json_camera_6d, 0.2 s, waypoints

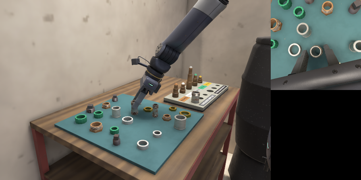R 0 50 751, -50 81 29, 2 -32 95, 42. Base. Camera 1168, 0 -95 -32
{"arm": {"position": [0.000, 0.050, 0.751], "rotation": [-0.863, -0.484, -0.146, 0.020, -0.321, 0.947], "gripper": 0.042}, "base": [0.000, 0.000, 0.000]}

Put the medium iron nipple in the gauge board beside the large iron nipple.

{"arm": {"position": [0.001, 0.050, 0.752], "rotation": [-0.863, -0.484, -0.146, 0.020, -0.321, 0.947], "gripper": 0.002}, "base": [0.000, 0.000, 0.000]}
